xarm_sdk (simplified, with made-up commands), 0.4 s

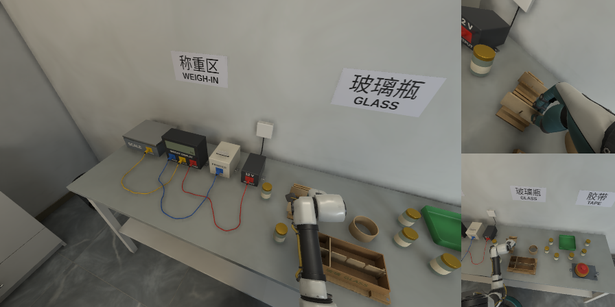R 522 -264 71, 7 -4 -100, 96 -28 8, 0, tips 15 40 124, 24 53 126, 7 53 125, -9 40 59, -20 38 54. Base. Camera 87 3 705, 76 6 -65, 7 -100 0
arm.set_servo_cartesian([521.9, -263.9, 70.9, 175.4, 0.8, 73.7])
arm.set_gripper_position(0)
arm.move_thumb(15.0, 39.6, 124.1)
arm.move_index(23.9, 52.9, 125.7)
arm.move_middle(6.8, 52.8, 124.7)
arm.move_ring(-9.4, 40.4, 59.2)
arm.move_little(-20.1, 37.8, 54.2)
base.move(0.0, 0.0, 0.0)

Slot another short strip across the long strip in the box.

arm.set_servo_cartesian([509.3, -277.1, 140.1, 175.9, 0.8, 84.6])
arm.move_thumb(15.9, 52.8, 119.2)
arm.move_index(22.0, 45.2, 122.6)
arm.move_middle(6.1, 47.1, 121.9)
arm.move_ring(-9.6, 40.7, 58.8)
arm.move_little(-19.4, 37.7, 54.3)
